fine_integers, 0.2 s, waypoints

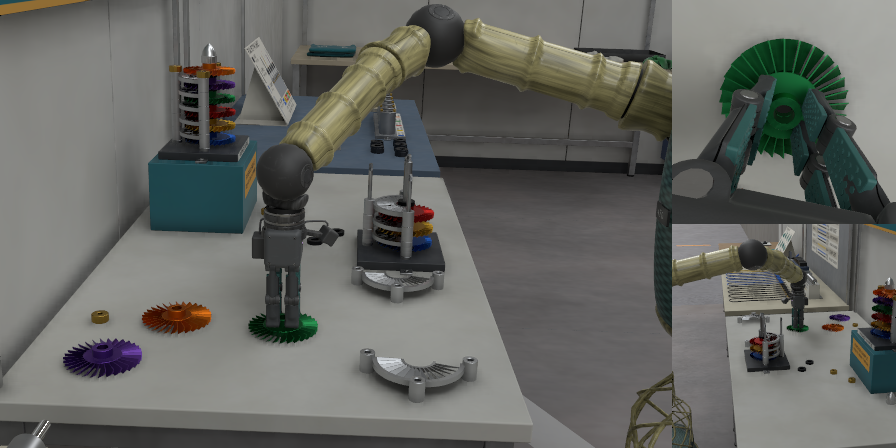R 801 98 30, 0 -1 -100, -5 100 -1, 26. Base. Camera 637 1351 579, 6 -95 -30, -100 -8 3
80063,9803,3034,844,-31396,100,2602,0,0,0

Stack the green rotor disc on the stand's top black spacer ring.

79619,8995,5305,839,-31405,112,0,0,3,-1
